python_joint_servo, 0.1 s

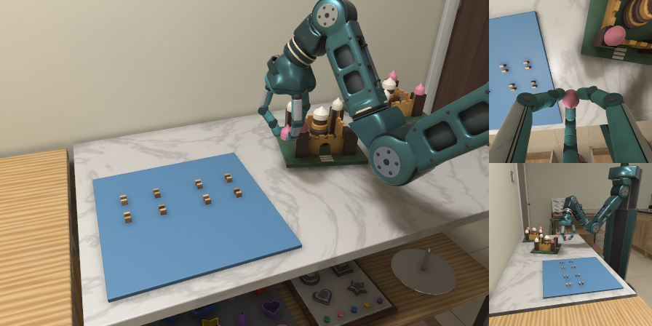R joints 31 35 108 25 -108 158, 504 -197 133, 0 1 -100, -99 -12 0, 23, tips 0 -19 152, 17 10 152, -17 10 152. Torso joints 550. Base. Camera 283 528 514, 34 -78 -52, -92 -40 0
arm.servo_j([0.533, 0.616, 1.882, 0.434, -1.887, 2.756])
arm.gripper.move(0.023)
arm.move_thumb(0.000, -0.019, 0.152)
arm.move_index(0.017, 0.010, 0.152)
arm.move_middle(-0.017, 0.010, 0.152)
torso.move(0.550)
base.move(0.000, 0.000, 0.000)

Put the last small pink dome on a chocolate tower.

arm.servo_j([0.669, 0.632, 1.846, 0.428, -1.868, 2.736])
arm.gripper.move(0.008)
arm.move_thumb(0.000, -0.012, 0.149)
arm.move_index(0.010, 0.006, 0.149)
arm.move_middle(-0.009, 0.006, 0.148)
